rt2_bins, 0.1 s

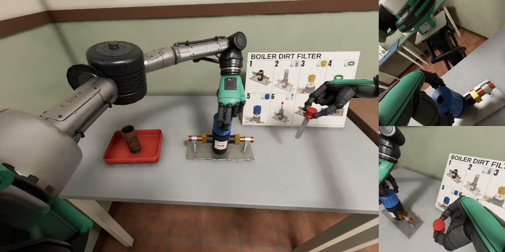R 626 -98 193, -39 46 -80, 77 64 0, 10, tips 15 29 124, 15 64 125, 7 45 62, -10 43 56, -22 42 51. L 518 141 158, 1 -1 -100, 93 36 0, 55, tips 15 -10 124, 25 -80 126, 7 -81 127, -10 -43 56, -22 -42 50. Base. Head 27 38. Camera 114 40 502, 65 36 -67, 46 -89 -4

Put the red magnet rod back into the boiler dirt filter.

0 128 128 128 128 128 128 255 128 128 128 128 128 128 128 128 128 128 128 128 128 128 128 128 128 128 128 128 130 100 128 129 128 128 127 128 128 127 128 128 128 128 128 128 128 128 128 128 128 128
